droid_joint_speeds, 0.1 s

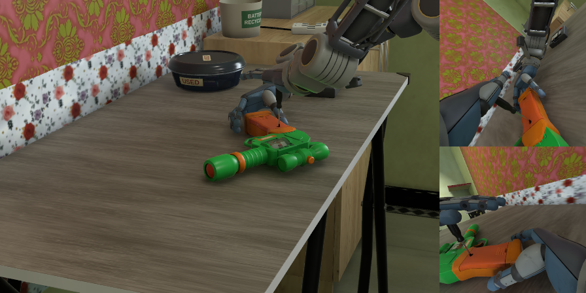R joints 29 90 29 33 43 69 -41, 863 -171 22, -26 85 -45, 96 29 0, 77, tips 13 -6 105, 20 85 105, 5 84 105, -9 34 55. L joints -6 56 9 88 117 33 -150, 829 -122 67, 28 -32 -90, -58 69 -43, 25, tips 47 -87 62, 23 -120 82, 3 -128 85, -15 -122 82. Torso joints 468. Camera 664 1171 446, 19 -93 -33, -98 -20 -2

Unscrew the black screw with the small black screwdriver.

[0.00, 0.00, 0.00, 0.00, 0.00, 0.00, 0.00, 0.04, 0.000, 0.000, 0.000, 0.000, 0.000, 0.000, 0.000, 0.000, 0.000, 0.000, 0.000, 0.000, 0.00, 0.00, 0.00, 0.00, 0.00, 0.00, 0.00, 0.70, 0.000, 0.000, 0.000, 0.000, 0.000, 0.000, 0.000, 0.000, 0.000, 0.000, 0.000, 0.000, 0.000]
